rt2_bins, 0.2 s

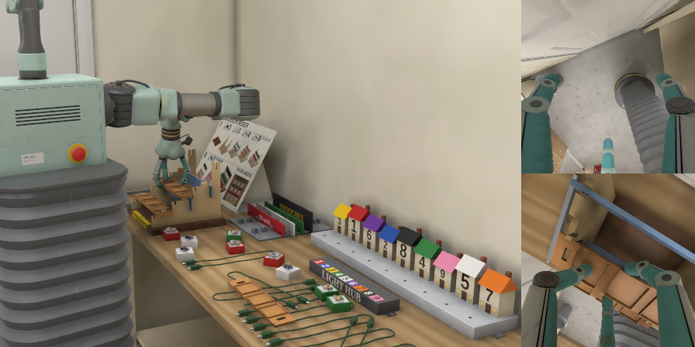R 308 -499 113, 18 -3 -98, -97 16 -18, 56, tips 0 -34 146, 32 17 146, -33 17 146. L 614 70 339, 0 0 -100, 0 -100 0, 142, tips 0 82 147, 71 -41 147, -71 -41 147. Base. Camera -1587 496 666, 79 -57 -24, -58 -81 1

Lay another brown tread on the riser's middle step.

0 127 128 127 128 128 128 182 128 128 128 128 128 128 128 128 128 128 128 128 128 128 128 0 128 128 128 128 128 128 128 128 128 128 128 128
